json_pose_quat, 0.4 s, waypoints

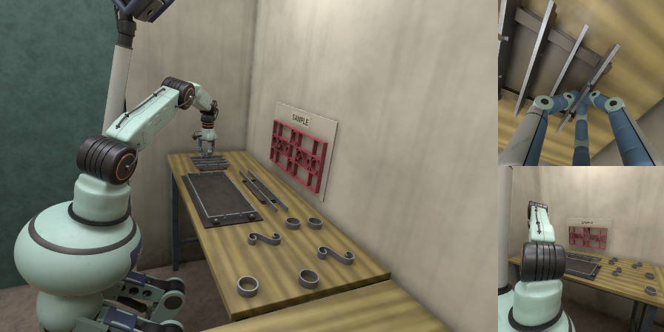R 270 602 27, 0 0 -100, -21 98 0, 0, tips 0 -10 146, 5 4 145, -5 4 146. Base. Camera 209 -833 507, 18 92 -34, 98 -17 8
{"arm": {"position": [0.270, 0.602, 0.027], "rotation": [0.001, -0.106, 0.994, 0.000], "gripper": 0.000, "thumb": [0.000, -0.010, 0.146], "index": [0.005, 0.004, 0.145], "middle": [-0.005, 0.004, 0.146]}, "base": [0.000, 0.000, 0.000]}

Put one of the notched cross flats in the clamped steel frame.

{"arm": {"position": [0.269, 0.575, 0.060], "gripper": 0.026, "thumb": [0.000, 0.014, 0.131], "index": [-0.021, -0.012, 0.122], "middle": [0.022, -0.013, 0.121]}}
